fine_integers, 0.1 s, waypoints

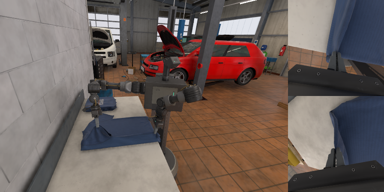R 430 -500 170, 37 20 -91, -87 -28 -41, 4. L 319 -59 78, 5 -17 -98, -95 -31 0, 3. Base. Camera 1236 -92 805, -91 -7 -40, -10 99 4
42953,-50032,17023,-22298,15929,-2569,422,31943,-5881,7768,24529,-17801,2130,278,0,0,0

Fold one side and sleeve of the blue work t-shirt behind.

38993,-51333,15999,-22365,15973,-2500,568,30480,-6250,7464,24560,-17810,2064,553,14,0,0
